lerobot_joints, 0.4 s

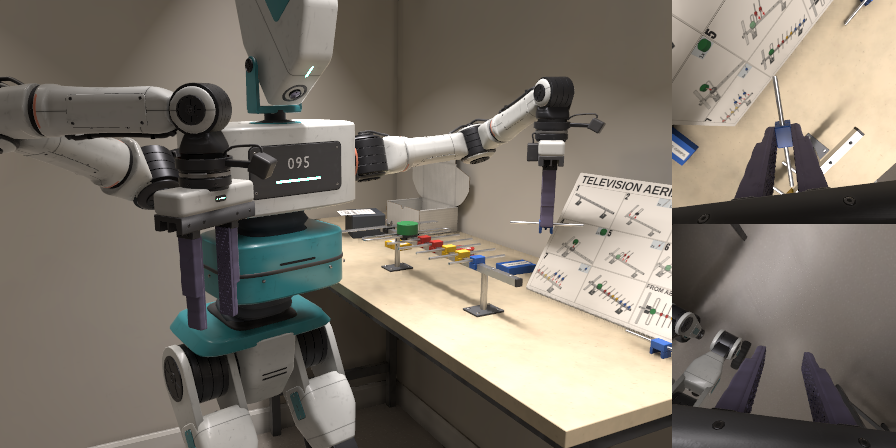R joints 136 60 -123 112 -67 90 25, 400 -300 179, 0 0 -100, 35 -94 0, 46. L joints 104 84 -80 103 97 -113 57, 364 469 193, 0 0 -100, 59 -81 0, 19. Torso joints 310. Base. Camera 1090 -610 452, -79 58 -21, 60 80 -1
{"right_j1.pos": 136.4, "right_j2.pos": 59.7, "right_j3.pos": -123.4, "right_j4.pos": 111.5, "right_j5.pos": -66.7, "right_j6.pos": 89.9, "right_j7.pos": 24.6, "right_grip.pos": 36, "left_j1.pos": 104.5, "left_j2.pos": 84.1, "left_j3.pos": -80.2, "left_j4.pos": 103.2, "left_j5.pos": 97.3, "left_j6.pos": -113.0, "left_j7.pos": 56.9, "left_grip.pos": 15, "t1.pos": 310.4, "forward.pos": 0.0, "left.pos": 0.0, "turn_left.pos": 0.0}

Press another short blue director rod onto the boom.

{"right_j1.pos": 136.4, "right_j2.pos": 59.7, "right_j3.pos": -123.4, "right_j4.pos": 111.6, "right_j5.pos": -66.7, "right_j6.pos": 89.9, "right_j7.pos": 24.6, "right_grip.pos": 36, "left_j1.pos": 104.1, "left_j2.pos": 84.3, "left_j3.pos": -80.0, "left_j4.pos": 105.8, "left_j5.pos": 98.2, "left_j6.pos": -112.6, "left_j7.pos": 63.4, "left_grip.pos": 0, "t1.pos": 310.4, "forward.pos": 0.5, "left.pos": 0.1, "turn_left.pos": 0.0}
